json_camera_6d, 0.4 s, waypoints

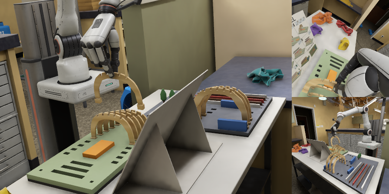R -115 -87 1259, 24 91 34, -58 42 -70, 0, tips 21 56 176, 24 76 178, 9 63 89, -14 60 80, -31 59 72. Base. Camera 575, -10 -95 -31
{"arm": {"position": [-0.115, -0.087, 1.259], "rotation": [0.781, 0.028, -0.624, -0.576, 0.420, -0.701], "gripper": 0.000, "thumb": [0.021, 0.056, 0.176], "index": [0.024, 0.076, 0.178], "middle": [0.009, 0.063, 0.089], "ring": [-0.014, 0.060, 0.080], "little": [-0.031, 0.059, 0.072]}, "base": [0.000, 0.000, 0.000]}

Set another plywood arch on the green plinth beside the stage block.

{"arm": {"position": [-0.153, -0.011, 1.231], "rotation": [0.777, 0.053, -0.627, -0.579, 0.449, -0.681], "gripper": 0.000, "thumb": [0.023, 0.073, 0.170], "index": [0.027, 0.057, 0.171], "middle": [0.009, 0.063, 0.089], "ring": [-0.015, 0.060, 0.080], "little": [-0.030, 0.059, 0.072]}, "base": [0.000, 0.000, 0.000]}
